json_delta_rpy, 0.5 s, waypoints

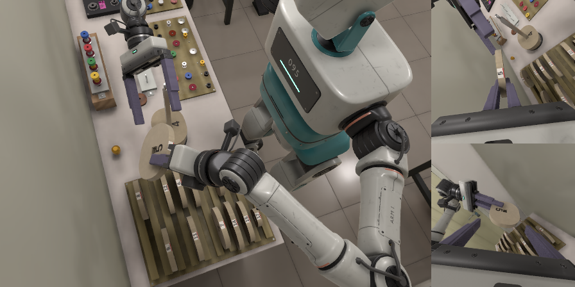R 483 -40 361, 13 93 -34, 61 -35 -72, 128. L 516 79 358, 43 -53 -73, -68 34 -65, 16. Base. Camera 553 338 1057, -23 -33 -92, -92 39 8

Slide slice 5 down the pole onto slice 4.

{"right": {"position": {"x": -0.7, "y": -0.9, "z": 0.0}, "rotation": {"roll": 0.1, "pitch": -0.3, "yaw": 0.0}}, "left": {"position": {"x": -12.9, "y": -36.8, "z": 11.1}, "rotation": {"roll": -1.2, "pitch": -3.9, "yaw": -2.2}, "grip": 0.08}, "base": {"forward": -0.1, "left": -0.1, "turn_left": 0.0}}
